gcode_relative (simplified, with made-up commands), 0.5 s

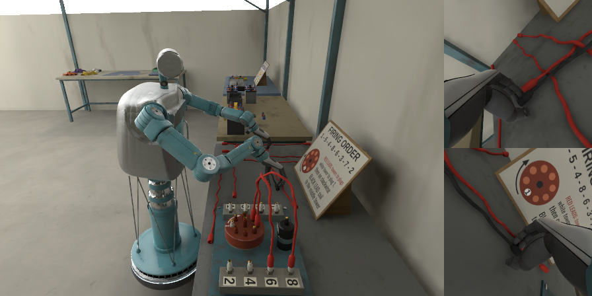R 615 -153 13, 2 -26 -97, 100 7 0, 32, tips 15 23 125, 22 71 125, 4 71 125. L 591 263 11, -1 5 -100, -100 -6 1, 28, tips 15 -26 124, 21 -69 125, 4 -69 126. Base. Camera 441 -1266 699, -6 91 -41, 100 6 -2

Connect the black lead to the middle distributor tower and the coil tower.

T1 G91 G1 X-2.1 Y0.2 Z-4.6 A0.0 B0.0 C0.0 S32.7
T1 M100 (index) -1.0 -0.8 0.0
T2 G91 G1 X-17.0 Y-8.4 Z-1.1 A0.1 B-0.2 C6.3 S29.9
